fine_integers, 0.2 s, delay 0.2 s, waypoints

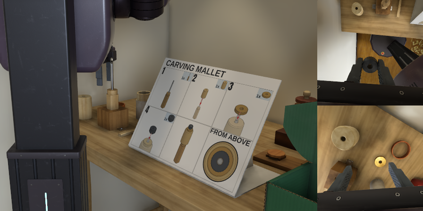R 495 -74 140, 0 -1 -100, 94 -34 1, 76. L 305 61 421, 0 0 -100, -78 -62 0, 30. Base. Camera -1010 -226 470, 96 -3 -27, -3 -100 1
49501,-7358,13952,25612,18064,-2,7557,30489,6111,42132,-28293,13608,62,3004,0,0,0

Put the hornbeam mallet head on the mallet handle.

47461,-2606,12990,24425,19653,-5,7557,30485,6173,42172,-28296,13609,61,2039,-34,9,-1
